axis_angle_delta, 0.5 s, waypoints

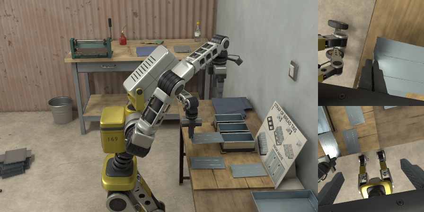R 399 -59 519, 0 0 -100, 0 -100 0, 110. L 332 225 113, 0 0 -100, 100 3 0, 1. Base. Camera 98 -1371 1095, 3 90 -44, 100 -4 -2

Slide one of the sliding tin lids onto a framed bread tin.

left position: 1.4 0.4 -0.8; rotation: 0.31 -0.86 -0.41 0.5; gripper: 0.0
